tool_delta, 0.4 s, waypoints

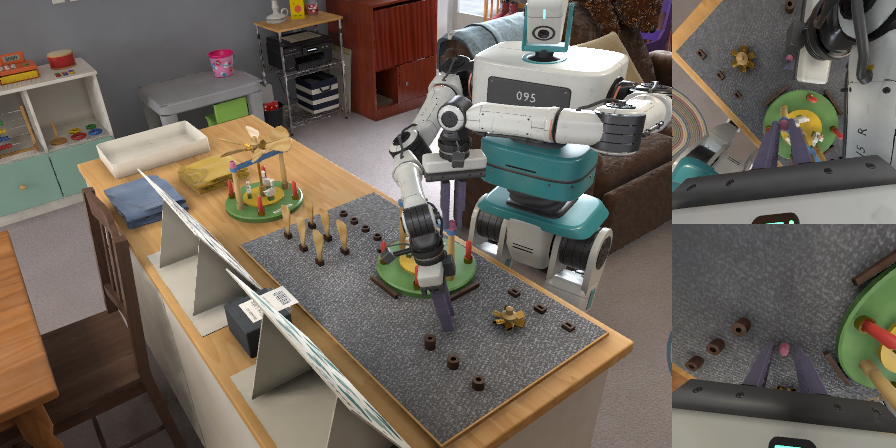R 184 858 979, 24 97 -5, 20 0 98, 38. L 213 696 1123, 0 100 0, -100 0 -6, 17. Base. Camera 889, -4 52 85, 100 7 0

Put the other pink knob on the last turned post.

R500500500500500500462 L500500500500500500515 B500500500
